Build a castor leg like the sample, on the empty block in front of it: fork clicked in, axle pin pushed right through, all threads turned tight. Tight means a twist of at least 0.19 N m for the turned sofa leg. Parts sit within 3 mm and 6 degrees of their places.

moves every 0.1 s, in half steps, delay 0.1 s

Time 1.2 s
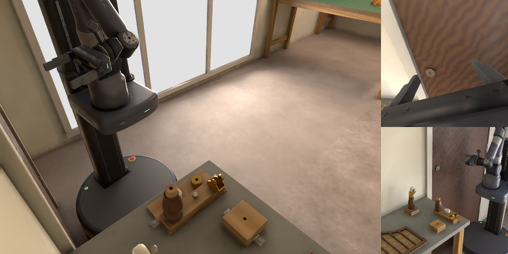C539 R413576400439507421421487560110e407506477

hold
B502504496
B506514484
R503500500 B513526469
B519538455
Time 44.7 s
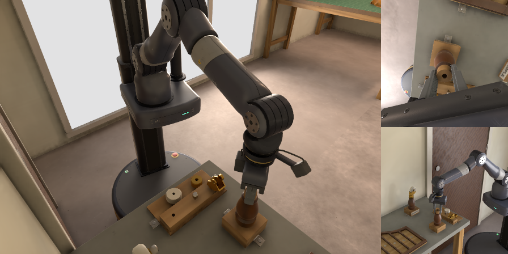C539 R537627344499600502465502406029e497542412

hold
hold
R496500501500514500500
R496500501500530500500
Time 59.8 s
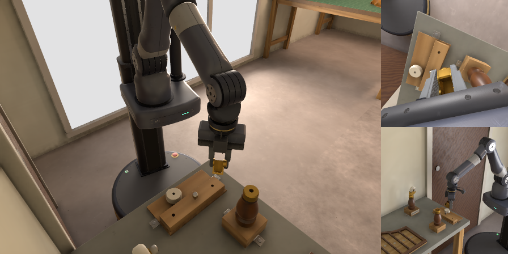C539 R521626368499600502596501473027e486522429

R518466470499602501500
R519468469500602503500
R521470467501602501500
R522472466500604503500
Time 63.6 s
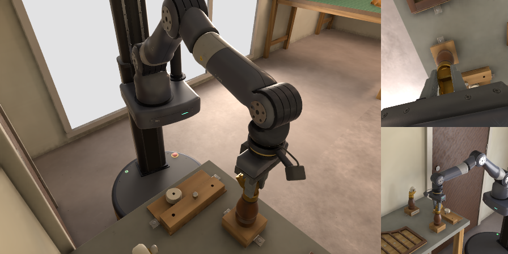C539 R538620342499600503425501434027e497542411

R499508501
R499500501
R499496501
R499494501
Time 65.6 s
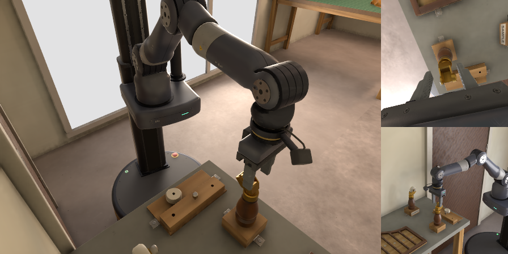C539 R538609342500600503425502434057e496539413

R455476537508486469500
R447496546512480453500
R447510546508480441500
R452516543499486435500
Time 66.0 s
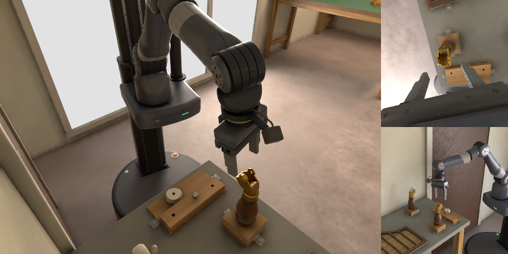C539 R530603349521597510434522428068e484528419

R454520542492498436500
R455522537485508441500
R454524533478518448500
R449528529474528458500
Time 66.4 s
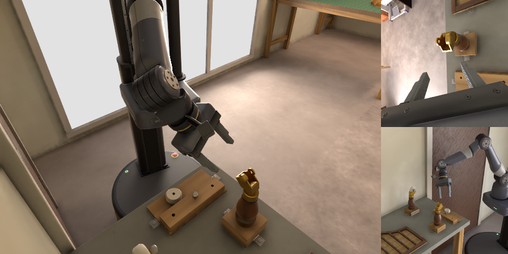C539 R520608358563577506452545424068e470520426

R445536528470536471500
R441544529467542485500
R435552529466546503500
R430562529471544519500
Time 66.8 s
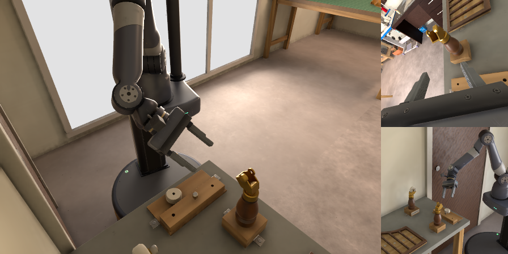C539 R508615363577558472443540428068e462515433

R428570528478538534500
R432574526488530544500
R444582523499520544500
R456590516509512537500
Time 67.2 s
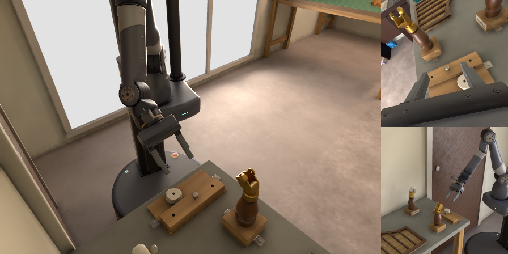C539 R493630369550565442418513444068e462514436

R473578505510506524500
R493552496509500511500
R500526494504500504500
hold
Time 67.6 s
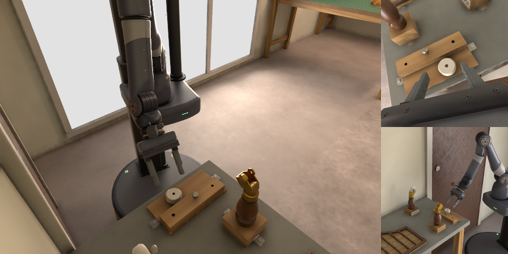C539 R487646370534576445414500448068e464520426

R500500500
hold
hold
R501508493
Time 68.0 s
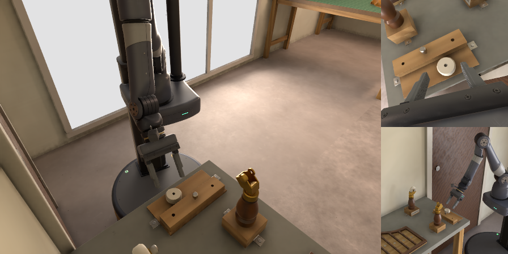C539 R487647370533577445414500448068e465521425

R505520486
R508532480499500499500
R510540482
R510534484
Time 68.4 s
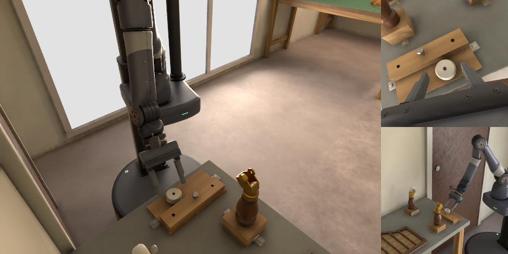C539 R488652367534576444414500449068e466524420

R507524490
R501512496
R499504499
hold
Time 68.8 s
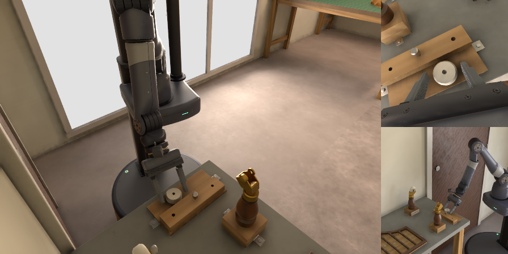C539 R489657365534576444414500448068e467529414

R499500501500500500460
R500500503500500500460
R500498503500500500460
R500498500500500500460
R500500500500500500460
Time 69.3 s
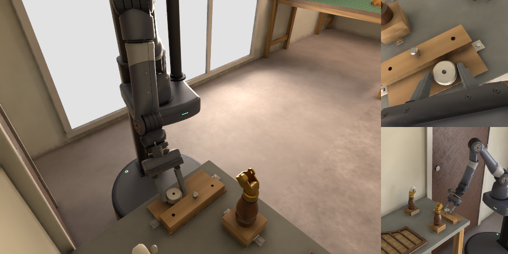C539 R489657365533576444414500448050e467529414

R500500500500500500490
R499500501500500500490
R499500501500500500490
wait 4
R500480500
R500456500499498501500
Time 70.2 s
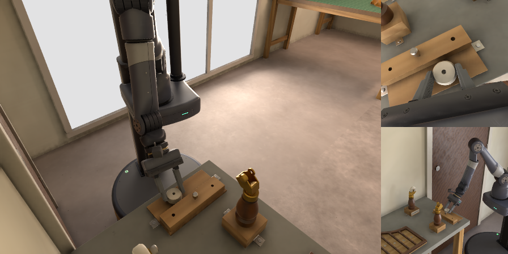C539 R489657365534576444414500449046e467529414

R503428497490488513500
R506408494483480528500
R514394491484476545500
R524390487489476560500
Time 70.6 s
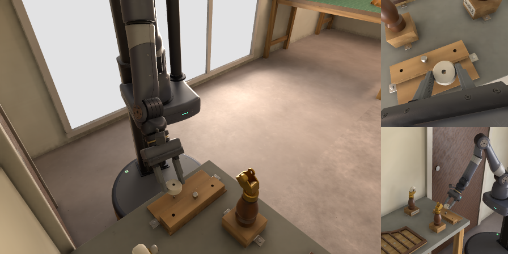C539 R490643364530576442419488442046e468519427

R537396483495476565500
R544406481498474571500
R545422480501462576500
R542436480505450578500
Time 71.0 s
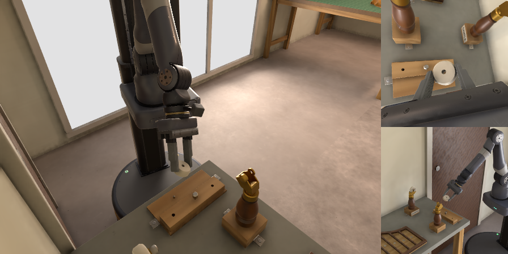C539 R497622361504581441448452430046e473511447

R545446480511446580500
R551452480517448583500
R556456477522450583500
R561460475529454582500
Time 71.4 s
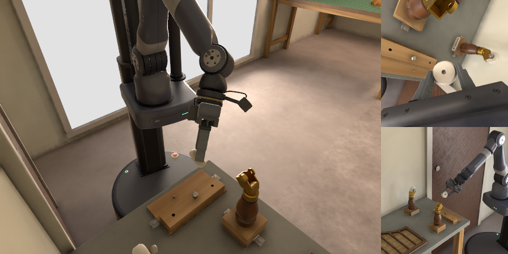C539 R508609356478579443512444418046e482513445

R563466475533462577500
R565472477533468569500
R565480477526476551500
R562488477517484531500
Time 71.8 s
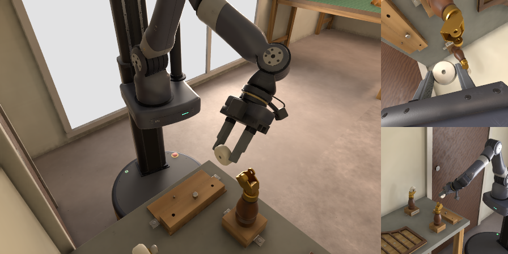C539 R522602350451571450559485421046e498523435

R549500481509492517500
R531508488501496507500
R514506494
R501500499500498500500
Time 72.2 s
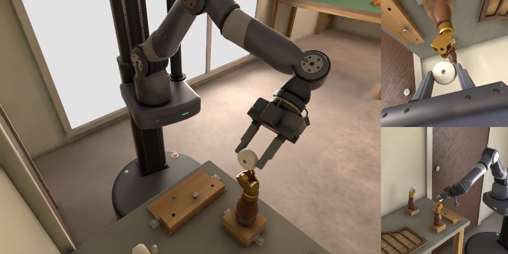C539 R534602346443567451566502425046e509533430

hold
hold
hold
hold
R499508499499500499500
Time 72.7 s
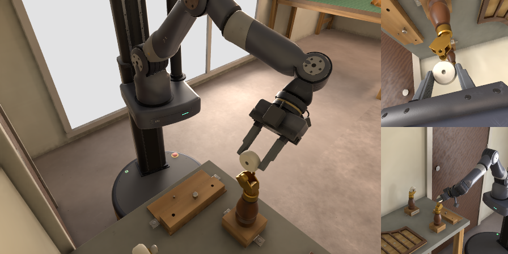C539 R534602346444566451567502426046e509534429

R500518497497498500500
R500524497
R500526500
R497528500
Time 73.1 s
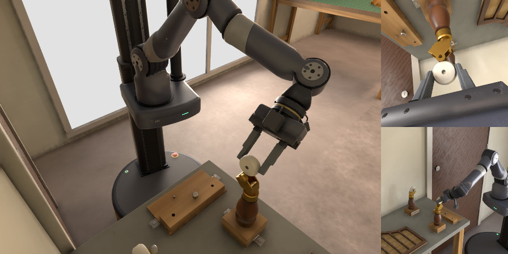C539 R535606345444566450568501426046e510535429

R496530501
R499524501
R499514501
R499506501
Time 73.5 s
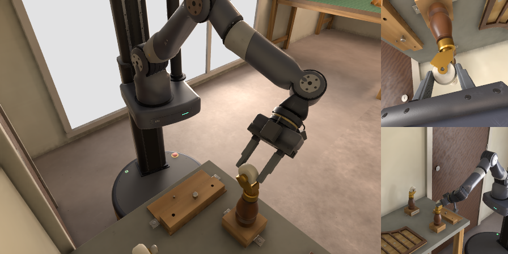C539 R535612345444566450568501426046e511537427

hold
hold
R497500500500500500516
hold
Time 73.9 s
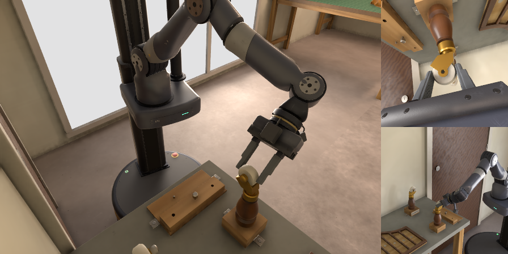C539 R535613345444566449568501426046e512537427

hold
hold
R503490508
R516476518
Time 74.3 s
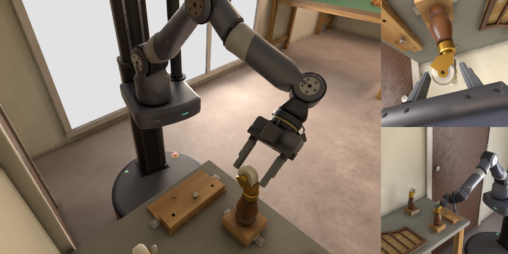C539 R535613345444566450568501426062e512538427

R526464528499498499500
R530458535499494499500
R519462538494490503474
R498476540490482510500
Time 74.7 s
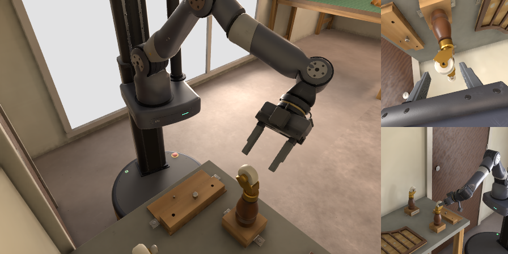C539 R540606352446565447570500428062e512535431

R475494534486474514500
R461506526482464519500
R452516520482454519500
R452524518486448517500
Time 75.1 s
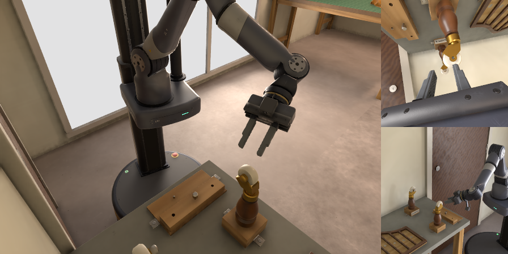C539 R535605358453552428584502446036e508526440

R446534518493442513500
R438546518501438507500
R434558519514440500500
R432568521525448497500
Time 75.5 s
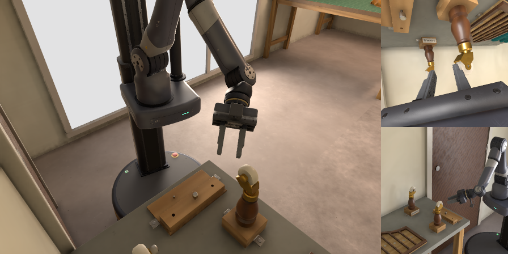C539 R523614362486547413599507487036e496518445

R434572519532456495500
R434580514540466494500
R438584509540478497500
R456570502530490501500
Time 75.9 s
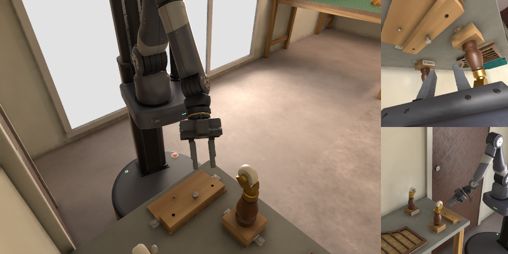C539 R509630365512568428599501517036e483514442

R477548495517498503500
R491524494
hold
hold
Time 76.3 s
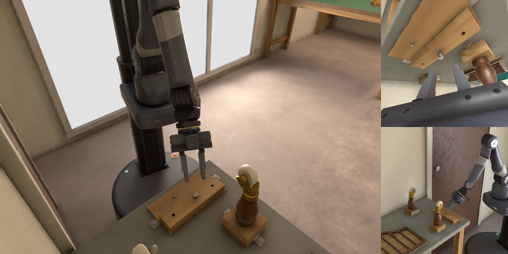C539 R504639365513576436598500520036e481517434

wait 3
R500498500
hold
hold
R499502499
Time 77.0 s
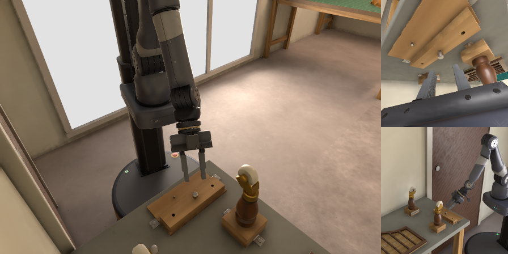C539 R504639365513576436598500519036e481517434

R499514493
R498528487
R500540483
R500544480500500497500
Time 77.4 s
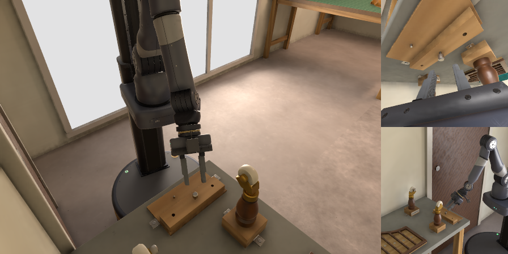C539 R504642363512576436598500519036e482520431

R501536482
R501524487
R501512496
hold
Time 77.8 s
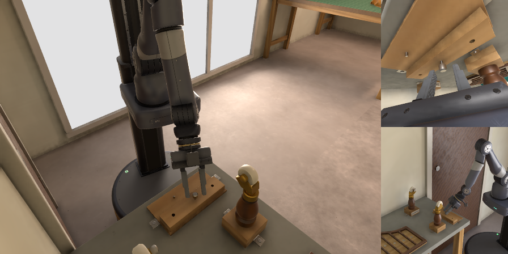C539 R505650360513576436598499519036e485526423

R499498501
R499498501500500500464
hold
hold
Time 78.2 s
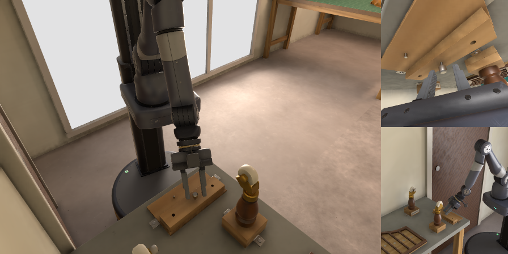C539 R505651359513576436598499519032e485526422

hold
hold
hold
hold
hold
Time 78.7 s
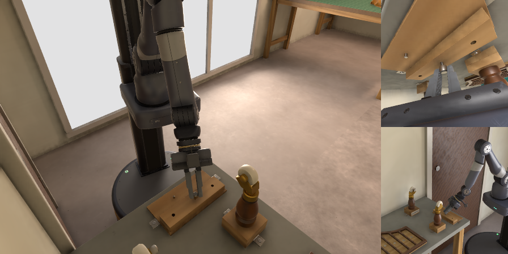C539 R505651359513576436598499519015e485526422

R500478500
R500454500
R507436501499496499500
R523432503499490496500
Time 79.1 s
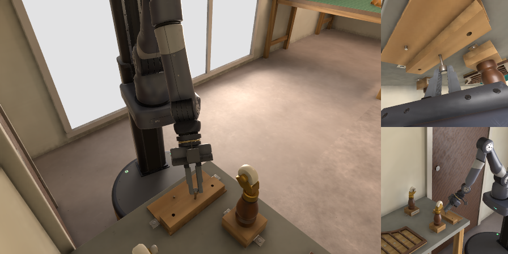C539 R505644359513576436598499520015e483523426

R554430508513480487500
R582432516527468484500
R585440519527444501500
R575452518517422525500
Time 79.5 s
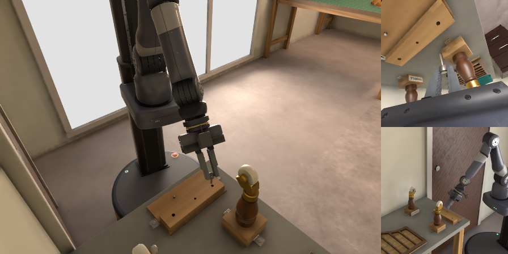C539 R518630362530581450592489537015e479516437

R560464516506410542500
R547474512498410551500
R541478509492412557500
R538478507491416561500
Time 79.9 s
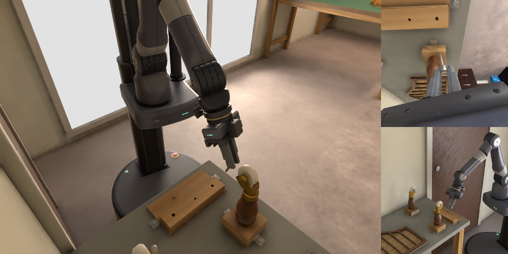C539 R530623365528592473549511586015e481515438

R538476504491420567500
R535474501491424569500
R535474498490430574500
R535472495488434578500
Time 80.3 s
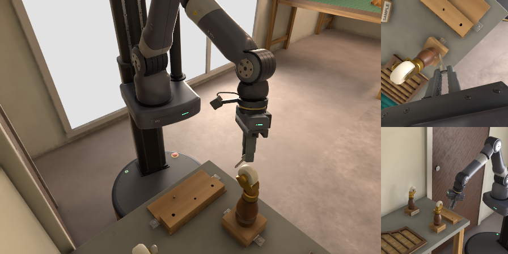C539 R538618365495596474482525595015e491519437

R537472491487444579500
R537472485484454577500
R531482480485470561500
R521492473489484543500
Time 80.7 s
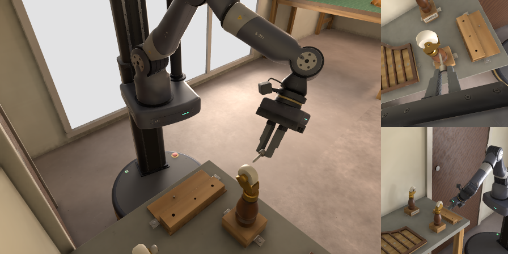C539 R547612363458579455436509576015e509529436

R500504469493496527500
R483514472497502517500
R481510485
R490502496499500501500
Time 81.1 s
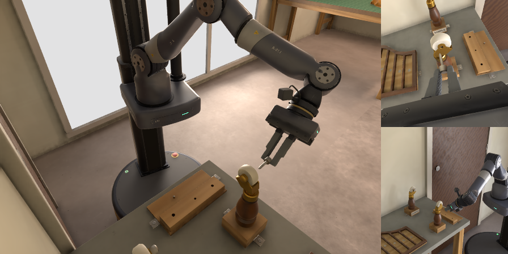C539 R547614356445568451433499574015e517538432

R496498501
hold
hold
R490500499500504500500
R482500496501508499500
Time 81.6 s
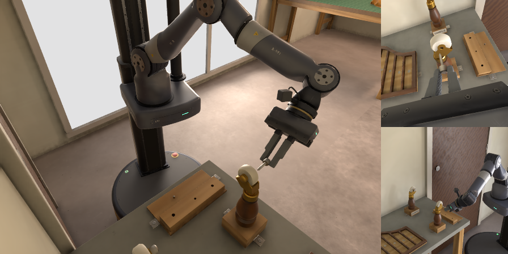C539 R547614356445567450433499574015e517539432

R482500493
R483500492
R484500493500502500500
R486498492
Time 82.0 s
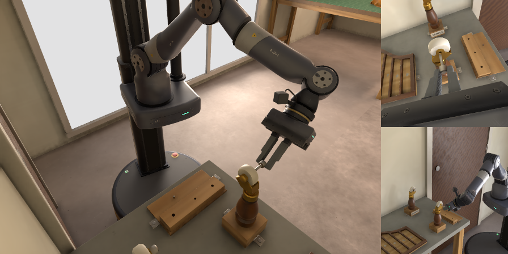C539 R544614355444568453435499576015e516539431

R483498489
R479500485
R474500481
R474500481
